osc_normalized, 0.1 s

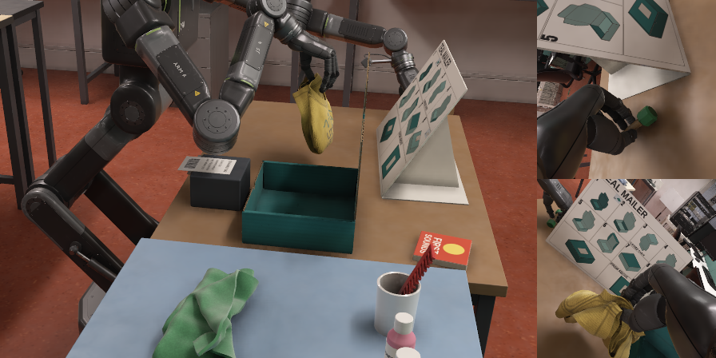R 428 -106 977, 14 2 -99, 98 17 14, 0, tips 15 38 124, 22 54 126, 4 54 125, -12 48 122, -27 50 110. L 671 235 792, 19 10 -98, -45 89 0, 5, tips 15 -37 124, 22 -57 126, 4 -56 125, -13 -52 121, -28 -54 110. Base. Camera 547 -1661 1468, -13 89 -43, 99 16 3

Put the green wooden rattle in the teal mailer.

[0.000, 0.000, 0.000, 0.000, 0.000, 0.000, 1.00, 0.000, 0.000, 0.000, 0.000, 0.000, 0.000, 0.000, 0.000, 0.000, 0.000, 0.000, 0.000, 0.000, 0.000, 0.000, -0.008, 0.006, 0.067, -0.007, 0.003, -0.007, 1.00, 0.000, 0.000, 0.000, 0.000, 0.000, 0.000, 0.000, 0.000, 0.000, 0.000, 0.000, 0.000, 0.000, 0.000, 0.000, 0.000, 0.000, 0.000]
